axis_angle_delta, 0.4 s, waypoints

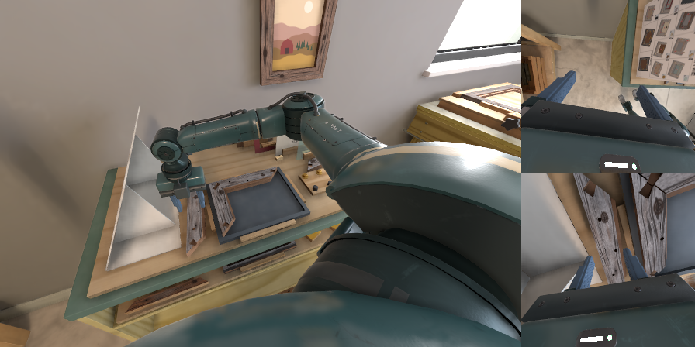R 489 -174 70, 0 0 -100, -50 -87 0, 52. L 596 253 416, 29 -19 -94, -56 -83 -1, 110. Base. Head -45 42. Camera 88 -59 522, 52 -53 -67, -71 -71 0

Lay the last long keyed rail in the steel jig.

right position: -0.2 -0.1 -2.9; rotation: -0.75 -0.65 -0.12 0.3
left position: 0.0 0.0 0.0
base: 0.0 0.0 0.0
head: 0.1 0.0
